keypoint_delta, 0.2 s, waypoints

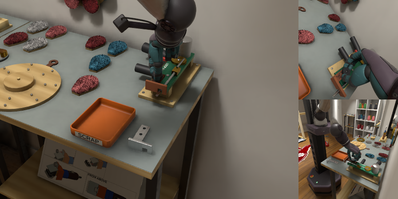R 36 442 702, 0 100 0, -7 0 100, 18, tips 16 29 124, 24 61 125, 6 63 125, -10 42 56, -22 42 51. Base. Camera 519, 2 60 80, 100 -4 0

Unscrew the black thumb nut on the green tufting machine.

R503499499510500521487499482t499518494i499495498m500492497r500501499l500500500 B500500500
